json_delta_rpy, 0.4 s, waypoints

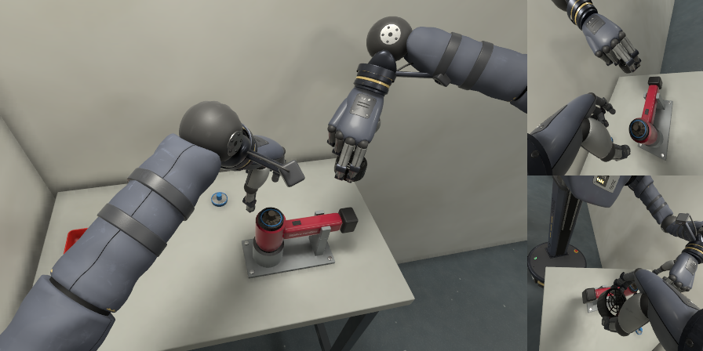R 521 -232 213, 0 0 -100, -47 88 0, 50, tips 15 14 124, 24 79 125, 6 80 125, -10 43 56, -22 41 51. L 560 -58 207, 0 0 -100, -40 92 0, 44, tips 15 -7 125, 15 -87 125, 6 -43 75, -10 -40 66, -22 -39 60. Base. Camera 248 171 658, 55 -40 -73, -56 -83 4

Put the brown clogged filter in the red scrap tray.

{"right": {"position": {"x": 0.1, "y": 0.1, "z": 0.1}, "rotation": {"roll": 0.0, "pitch": 0.0, "yaw": 0.1}, "grip": 0.37, "thumb": {"thumb_x": 1.7, "thumb_y": 26.0, "thumb_z": -5.0}, "index": {"index_x": -1.1, "index_y": -11.6, "index_z": -1.7}, "middle": {"middle_x": 0.6, "middle_y": -12.7, "middle_z": -3.0}, "ring": {"ring_x": -0.1, "ring_y": 0.2, "ring_z": -0.1}, "little": {"little_x": 0.4, "little_y": -0.2, "little_z": 0.2}}, "left": {"position": {"x": -13.6, "y": -7.1, "z": -23.0}, "grip": 0.25, "thumb": {"thumb_x": 0.0, "thumb_y": -12.9, "thumb_z": 0.0}, "index": {"index_x": 0.0, "index_y": 17.8, "index_z": 0.1}, "middle": {"middle_x": 0.0, "middle_y": 0.0, "middle_z": -0.5}, "ring": {"ring_x": 0.0, "ring_y": -0.1, "ring_z": -0.3}, "little": {"little_x": 0.4, "little_y": 0.0, "little_z": -0.7}}, "base": {"forward": 0.1, "left": 0.0, "turn_left": 0.0}}
